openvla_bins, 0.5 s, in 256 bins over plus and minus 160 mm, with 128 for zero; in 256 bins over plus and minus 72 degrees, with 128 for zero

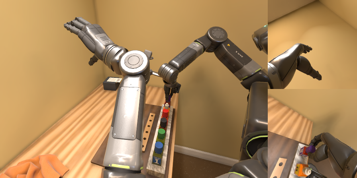R 203 46 791, 2 87 50, 53 -43 73, 23, tips 14 27 124, 24 65 125, 6 65 125, -10 43 56, -22 42 51. L -159 -142 435, -73 2 68, 29 92 28, 96, tips 15 12 123, 21 -106 124, 4 -106 125, -13 -107 122, -28 -104 102. Camera 574, -2 -87 -49

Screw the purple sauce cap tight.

129 127 128 126 71 96 82 127 118 129 129 135 129 128 135 129 128 128 128 128 128 128 128 128 128 128 128 128 255 128 128 128 128 128 128 128 128 128 128 128 128 128 128 128
